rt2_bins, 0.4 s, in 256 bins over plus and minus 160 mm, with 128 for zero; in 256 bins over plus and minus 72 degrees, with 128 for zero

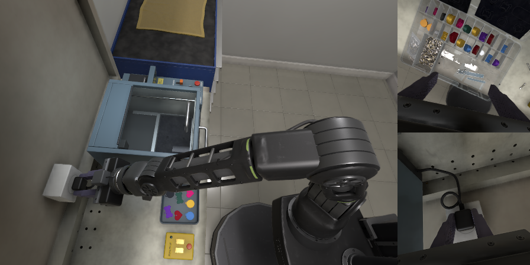R 725 -333 107, 81 -18 -56, 23 97 1, 35. L 546 200 138, 0 0 -100, 0 -100 0, 110. Camera 483 -151 715, -15 -44 -89, -98 17 8

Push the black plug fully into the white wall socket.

0 132 128 128 128 128 128 255 129 128 128 128 128 128 0
